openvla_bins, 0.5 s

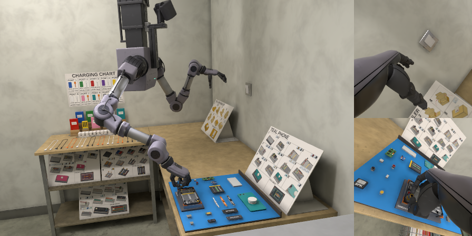R 22 332 1333, 5 97 22, 100 -5 0, 1, tips 15 34 108, 22 56 110, 5 43 69, -12 41 61, -27 39 55. L 299 -249 2043, 43 83 37, -90 35 26, 96, tips 15 12 123, 26 -105 124, 5 -106 125, -16 -106 122, -40 -102 103. Base. Camera 665, -5 -97 -22

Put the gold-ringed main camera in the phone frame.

128 133 129 128 128 128 0 128 128 128 128 128 128 128 128 128 128 128 128 128 128 128 128 128 128 128 128 128 255 128 128 128 128 128 128 128 128 128 128 128 128 128 128 128 128 128 128
